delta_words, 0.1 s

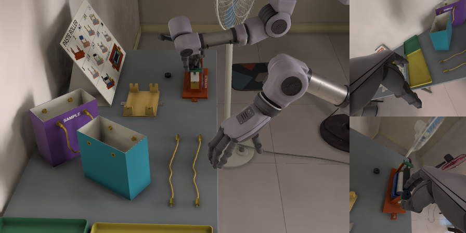R 25 912 1644, 0 100 0, 42 0 91, 36, tips 13 22 124, 23 74 125, 5 74 125, -11 41 63, -27 38 58. L 122 754 925, 0 100 0, 98 0 19, 96, tips 15 12 123, 26 -105 124, 5 -106 125, -16 -106 122, -40 -102 103. Base. Camera 1041, -2 57 82, 100 3 0

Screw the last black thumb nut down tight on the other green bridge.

R right 0 tipaway 0 close 3t501500500i500497500m500497500r500500502l500500501 L right 0 B500500500
